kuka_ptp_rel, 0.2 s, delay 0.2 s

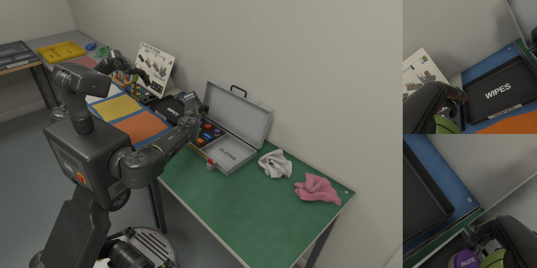R joints 81 -5 -87 36 -121 55 -141, 687 41 47, 0 -1 -100, 98 19 0, 29, tips 15 22 124, 24 66 125, 6 66 125, -10 43 56, -22 42 51. L joints 73 56 -42 106 64 -97 36, 514 301 246, 0 0 -100, -100 0 0, 96, tips 15 12 123, 21 -106 124, 4 -106 125, -13 -107 122, -28 -104 102. Torso joints 357. Base. Camera -298 -767 937, 61 49 -62, 61 -79 -2

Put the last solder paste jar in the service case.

R: PTP_REL {A1 -0.03, A2 0.03, A3 0.00, A4 -0.02, A5 0.00, A6 -0.05, A7 -0.04}
R: GRIP(14.8)
